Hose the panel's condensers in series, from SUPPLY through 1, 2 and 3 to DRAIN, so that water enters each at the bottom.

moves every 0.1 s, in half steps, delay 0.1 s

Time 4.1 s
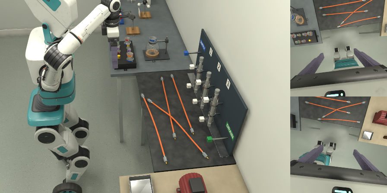C542 R468699537500600500516500401128e419667492 L458700612500600500516500401128e401658653

hold
B500500498
B500500492
B500500483
B500500474
B500500466
R500500497 B500500458
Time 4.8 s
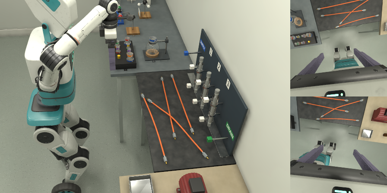C542 R466699533500600500513500401128e414667490 L459700609500600500512500401128e404658652

L500500497 B500500451
R498500499 B500500444
B500500438
B500500433
B500500429
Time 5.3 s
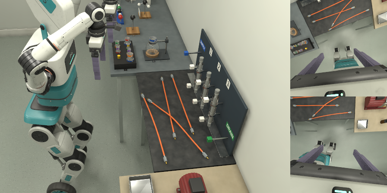C542 R453699514500600500492500400128e395667482 L462700590500600500492500400128e416658643

R498500499 B500500425
B500500421
B500500419
B500500418
B500500418
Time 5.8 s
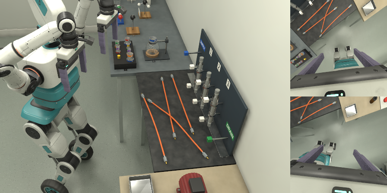C542 R429699493500600500464500407128e364667479 L459700563500600500464500407128e431658627

B500500419
B500500420
L500500500 B500500422
B500500426
B500500430
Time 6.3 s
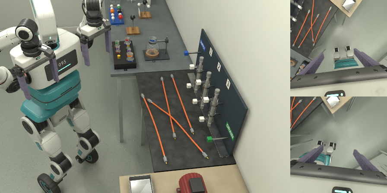C542 R398699479500600500437500422128e332667486 L448700537500600500437500422128e440658607

B500500435
B500500440
B500500446
B500500453
R503500500 B500500461
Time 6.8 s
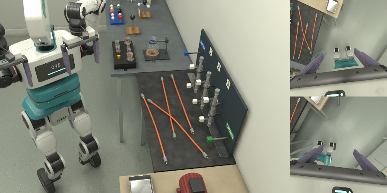C542 R372699476500600500420500439128e309667498 L434700519500600500420500440128e443658589

L502500501 B500500469
B500500477
B500500486
R502500501 L502500501 B500500494
B502500503
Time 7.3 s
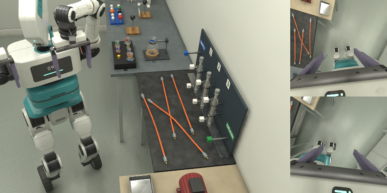C542 R360699476500600500415500448128e300667504 L427700513500600500414500448128e443658581

B505500511
B509500520
B513500528
B517501537
R504500498 L503500500 B520501544
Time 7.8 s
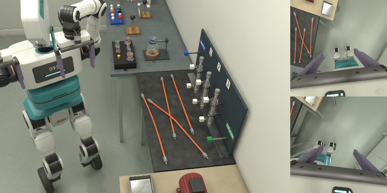C542 R368699473500600500417500444128e307667498 L432700513500600500417500444128e445658582

B524501551
B527501558
B529502564
B531502569
B533502573
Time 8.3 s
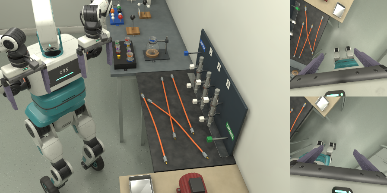C542 R395699465500600500428500430128e334667476 L451700516500600500428500430128e453658587

R502500501 L502500501 B535503577
B536503580
B537503581
B537503582
L499500502 B537503582
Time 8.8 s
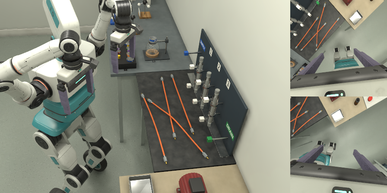C542 R441699463500600500451500413128e380667456 L480700528500600500451500413128e461658597

B537502581
B536502578
B534503575
B532503572
B530502568
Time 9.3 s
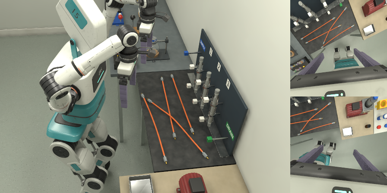C542 R491699476500600500483500401128e431667450 L507700551500600500483500402128e466658609

B528501562
L500500497 B526501556
R498500499 B523501549
B519501542
B515501534
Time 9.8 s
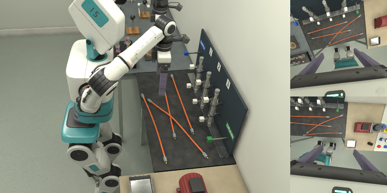C542 R522699495500600500506500400128e469667456 L521700571500600500505500400128e468658618

B511500526
B508500517
R498500496 L500500497 B504500508
hold
hold
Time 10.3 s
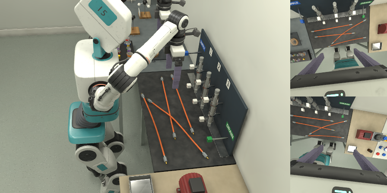C542 R532699504500600500514500401128e483667460 L524700580500600500514500401128e468658622

hold
L500500500
hold
hold
R500504500500502500460 L500504503500498500460
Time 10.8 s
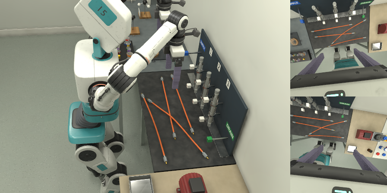C542 R532699504500600500514500401128e482667460 L524700579500600500514500401128e467658622

R506520509498506499460e508508493 L504520515501494498460e504504525
R512542517500514497460e518516486 L508540533501486498460e510510550
R520566527499522494500e529526482 L513564552504476498500e514518571
R522582534498530493460e528524486 L516580562505470496460e519528582
R524588535498534493460e530524493 L516584565506466495460e514528575
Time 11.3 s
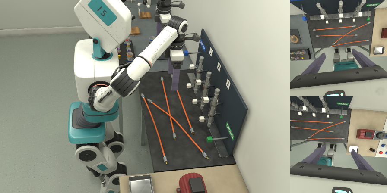C542 R534707507502600499504499400098e486670457 L526709586501600502525502403102e469660631

R524586535499536492460e527516500 L515584566506464495460e509528564
R524584535499536492478e529516504 L514582565506464495477e508530559
R522582534499536492500e533516510 L515580564506464495500e514534555
R523580532499536492500 L515578564506462495500e511530546
R523580532499536492500e533510522 L514576561508462496500e510530540
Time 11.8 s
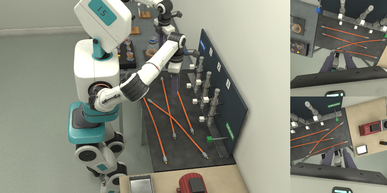C542 R541731517508599495471497404036e495675458 L530731604504600509555505417040e473668649

R522578531499536492500e539516524 L513574560508464496500e512532537
R522576531499536492500 L514574558506464495500e510530533
R522576531497536490500 L514574558506462495500e514536535
R519576532497536490500 L513574560506462495500e516538532
R522576531499536492500 L513574560506464495500e518544533
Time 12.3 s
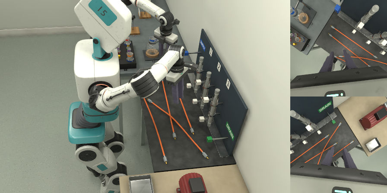C542 R547753525513598488440498420036e504677467 L534752620504599516581507442040e476677659

R523578530499536492500 L514574558506464495500e521554536
R523578530499536492500 L516576559506464495500e522558534
R523580532499536492500e548538553 L514578561508464496500e519560532
R523582532497536490500e550548553 L513580562506464495500e515556526
R526584532498536489500e546554555 L516582562506464495500e512560527
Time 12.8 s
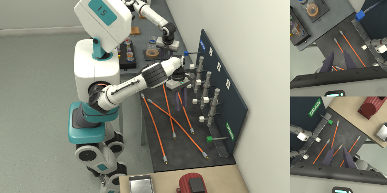C542 R552772533515597481419501442036e514681483 L538771635501597523595506470040e482692668

R529584532500536490500e544558555 L515582564508464493500e513560522
R529588532499534492500e540562557 L514584565508464493500e512564521
R531588528499532492500e539574552 L512586564506466495500e511558516
R532586524499530492500e532576544 L512588561505472496500e513550510
R536576515499520494500e524570531 L510580553504482498500e507554510
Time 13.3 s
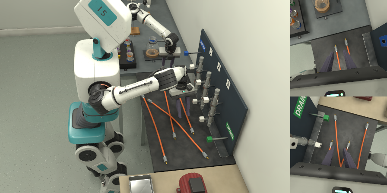C542 R561798542515595473404508475036e527698499 L542796654496596529600502508040e485708674

R538562506500508497500e519566514 L506570542502492497500e502552511
R531544498e513550502 L501556528
R524530495 L499538514501500498500
R515514496 L498520506
L500506503500500500500
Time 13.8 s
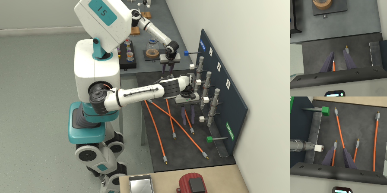C542 R569812544514594471402510484036e531714503 L543813664495595530599500516040e486719676

L500500500
hold
hold
hold
R506508499 L515506504
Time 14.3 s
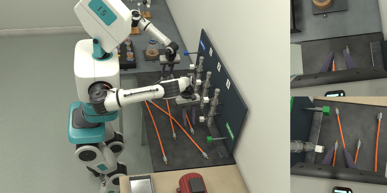C542 R570814543515595471402510484036e531714503 L543814664495595531599500517040e487719676

R514518495 L531514506
R519534492 L548524506
R518544489e506542492 L557530508
R513538490e506540489 L538534506
R506526492e503526492 L513534502
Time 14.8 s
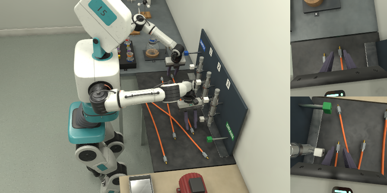C542 R574821541514595471402510484036e532720503 L554820665494595530599501517040e493723671

R501516496 L502526501
R501512498 L500516500
hold
L500502500
R501504498
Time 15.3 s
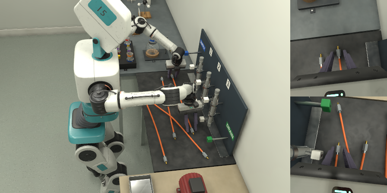C542 R574824540514595471402510484037e533724502 L554825666495595531599500516040e495727669

hold
R501504498501500498464 L502502501500500500460
hold
hold
hold
hold
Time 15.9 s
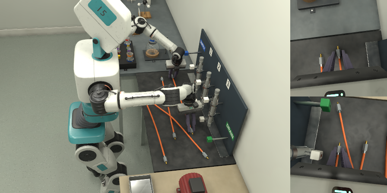C542 R574824540515595472402511484017e533724502 L554825666495595530599500516028e495727669

hold
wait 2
R492488504 L484488498
R484468508500498500500 L468470496500502500500
R474438511501490498500 L462440494498512499500
R469416512505478496500 L466418492498522499500
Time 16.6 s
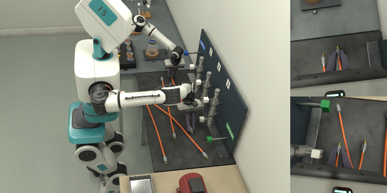C542 R573821541515595472402511483017e533721501 L551822665495595531599500516017e492724672

R468414509508472496500 L473410492500530500500
R472422507508468496500 L480414493499534502500
R476434509508466496500 L486420492499534502500e462462517
R475446516509466494500 L487424490500534500500
R474456521508466493500 L486428489500536500500
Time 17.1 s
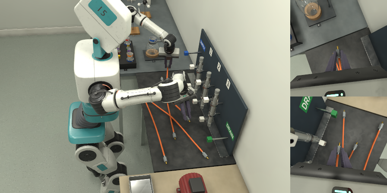C542 R566802543525595482409517462017e529705489 L545801664504595530600499491017e479713680

R475466526508466496500e485474476 L484434491500536500500
R478476533508468496500 L489444492500534500500
R481488538509468494500 L493452490500534500500
R486494545509466494500 L498456489499534502500
R489496552509466494500 L503460490499536502500
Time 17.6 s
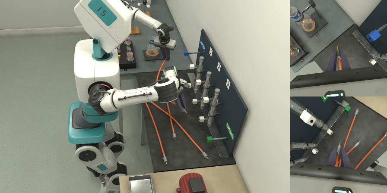C542 R559792552534594501429527435017e526700483 L541782661515595526590498456017e469709685

R490498560509466494500 L506466489500536500500
R489502564509466494500 L508470489500534497500
R490508573509466494500 L508478489498534499500e485492504
R489516582510466493500 L507484488500536500500e486496505
R487524588510466493500 L507488490500536500500e485502506
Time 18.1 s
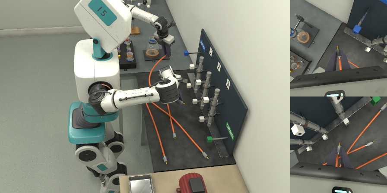C542 R556792566536592518452535420017e527702486 L542774658523595520572497431017e464708686

R488526589509466494500 L506490492498534499500
R490526593509466494500 L509492494498534499500
R493526595510466493500e509532552 L511496496498536499500
R496528595510466493500 L512498497500536500500
R500530593509466494500 L514500498500534500500
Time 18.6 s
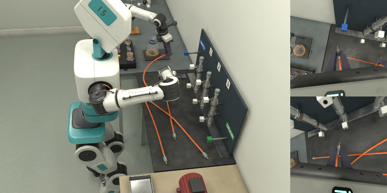C542 R554798591532587536482544412017e531711499 L544771656529595511545496411016e461709688

R508530589509468494500 L523500500498532499500
R519528584509472494500 L532500504498530499500
R530522567508482496500 L541500506500520500500
R537514548504492498500 L542500507501510498500
R536506525 L538500503
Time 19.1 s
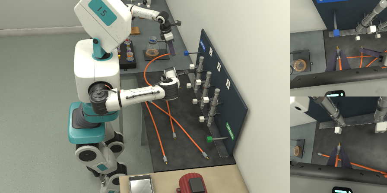C542 R556806615524582551510551414017e531723512 L551771656531595501517495402016e463711687

R527502510 L529500504
R516500502 L515498504
L504498501
L500500500500500500500
hold
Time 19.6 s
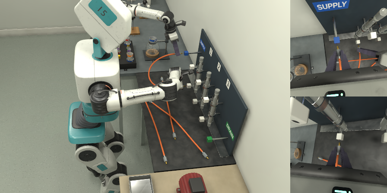C542 R563808620524582553511552415017e531727515 L558771657532595500514495401016e467710685

hold
R506498502 L504500501
R510498503 L510500503
R510500503500498500500 L513500502
R510500503 L512500501
R512498501 L512498501
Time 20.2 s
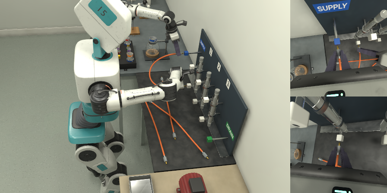C542 R564807620523582553511551415017e531728516 L560771657531595500514495401016e469710685

R510500503 L512500501
R507500500 L507500500
hold
hold
R504500501 L515498504500500497500e505494496
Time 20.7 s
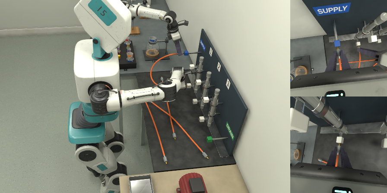C542 R567807621523582553512551415017e531729516 L562771657531595500514495401016e471710684

R507500500 L526498505501500496500e510492493
R509500502 L536496505502500491500
R510500503 L541494506501500488500
R510500503 L542494507
R513500502 L542492507502498487500
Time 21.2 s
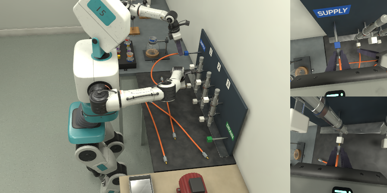C542 R567807621523582553512551415017e531730517 L563771657531595500514495401016e473709683

R520498500501502496500 L536492505502498487500
R531498498502504494500 L535492504
R545496496503506492500 L520496503500500493500
R555494494502506491500 L507498500500500497500
R558492493 L504500501
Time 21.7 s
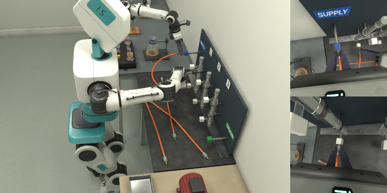C542 R568807621523582553512551415017e530730517 L564771658531595500514495401017e473709682

R556492492501508488500 L504500501500500500500
R554492491
R550492490501508488500
R532494494500506493500 L503500500
R511498498501502496500 L500500500
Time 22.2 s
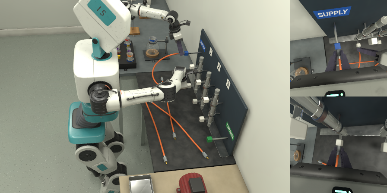C542 R569807621523582553512551415016e530731517 L564771658531595500514495401017e473709682

R501498498500502497500 L497500500
R496498499 L496500499
R494498498500500500500
hold
R494498498500500500500
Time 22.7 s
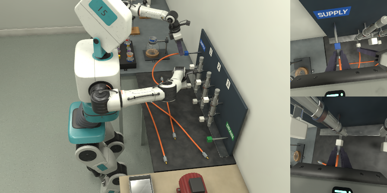C542 R569807621523582553512551415016e531730517 L564771658531595500514495401017e472709683

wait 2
R496498499500500500531 L496500499500500500515
L497500500
R498498499 L498500499
L498498499
R493490492 L493490500
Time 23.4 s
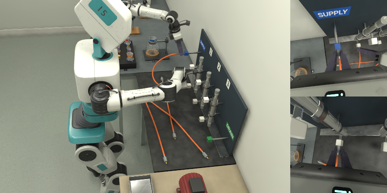C542 R569807621524582553512552415023e531730517 L564771658531595500514495401017e472709683

R488482486 L488480499500498500500
R483468472497504500500e505460474 L479470492500492500500
R478462459496508502500e504446468 L469468482500486500500
R474464445495514504500e502440461 L457478470502476501500
R468472436492518504500 L448492459500466503500
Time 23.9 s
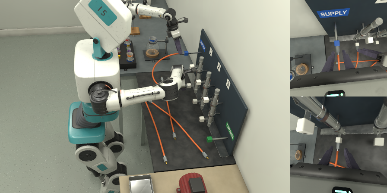C542 R566801615525582551509550414047e531722511 L560765656532595502519495402032e469707684

R469482434492520504500 L449502454499462502500
R475490434491520506500 L452508457499462502500e500482493
R483496432491520506500 L454512458500462503500e506478489
R493498432492520504500 L457512458499462502500
R499500432492520504500 L458512459499462502500
